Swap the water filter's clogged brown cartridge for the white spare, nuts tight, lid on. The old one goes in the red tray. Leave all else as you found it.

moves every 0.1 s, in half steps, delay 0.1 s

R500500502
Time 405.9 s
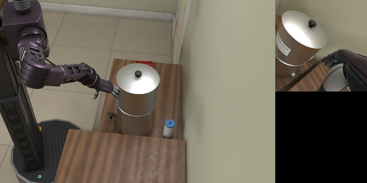C548 R478770486500600500597500523081t513490603i518589604m503590605r489590602l476588586e425687435

hold
Ri501500500r500491501l500498501
Rm501500500r500464495l502480506
Ri502500500m502500500r502447473l505455497
Rr502457456l506449473
Rl503468461
Rl502490471
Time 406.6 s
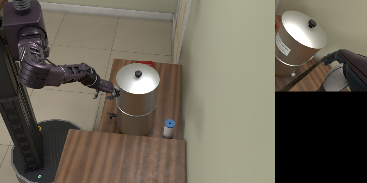C548 R478770486500600500597500523081t513490603i520589604m505590605r491536577l481542582e425687435

Rl500500486
Rr500501496l501501495
hold
R500498500
R501496496500502498500
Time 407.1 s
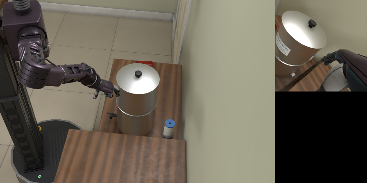C548 R479770486500600500597500523081t513489603i520589604m505590605r491534557l482533550e425687435

R504492491497506497500r500500499e486504493
R507490486497508497500e481508490
R506488482499508496500e480508493
R507488478499510494500e475508490
R508486475497512495500e474514488
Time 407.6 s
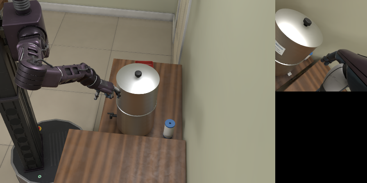C548 R480769482502600499598498519081t513489603i520589604m505590605r491534556l482533550e422687434

R508486473497514495500e472518486
R508484471499514494500e468520487
R506486472499514494500e468522487
R504486474499514496500e468528485
R505488476499514496500e470534485
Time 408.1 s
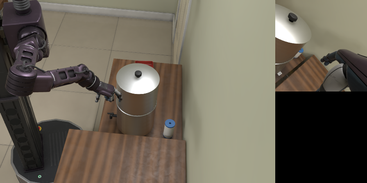C548 R482765475507600497600493507081t513489603i520589604m505590605r491534556l482533550e414692430

R503490479501514498500e472536486
R502492483501514498500e476538487
R503494487504512499500e478542487
R504494491504508499500e481546488
R503496497504506501500e487546491
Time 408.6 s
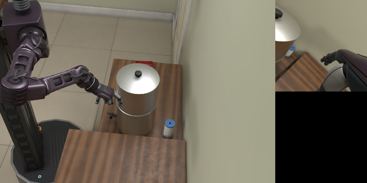C548 R482763469509600498599491495081t513489603i520589604m505590605r491534556l482533550e407701427

R502496501503504503500e494546493
R503496505503502503500e501544498
R507496511503500503500e505544495
R506494515503498503500e510542498
R506492517503496503500
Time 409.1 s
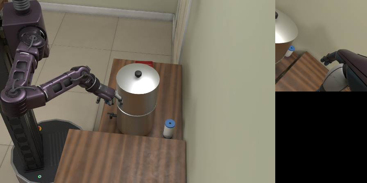C548 R483762469507600501599493491081t513489603i520589604m505590605r491534556l482533550e406713425

R507492519503496503500
R507490519501494504500
R507488519501492504500
R505488519499492502500
R504488517499492502500
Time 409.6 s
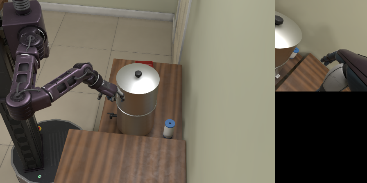C548 R485760473504600504600497496081t513489603i520589604m505590605r491534556l482533550e411716425

R504488517499492502500
R504486516499492502500
R503486514497492503500
R503488512497494503500
R502490510496494501500
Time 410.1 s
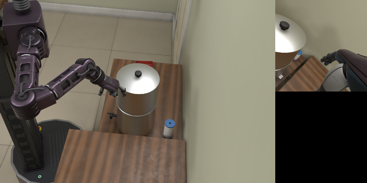C548 R486756477501600502600499503081t513489603i520589604m505590605r491534556l482533550e415716426

R500492508
R499492506498496500500
hold
R501496504
hold
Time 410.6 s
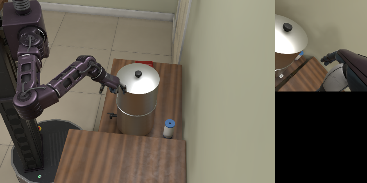C548 R486754478500600500600500507081t513489603i520589604m505590605r491534556l482533550e417716426

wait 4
R499500504
hold
hold
hold
B501503498
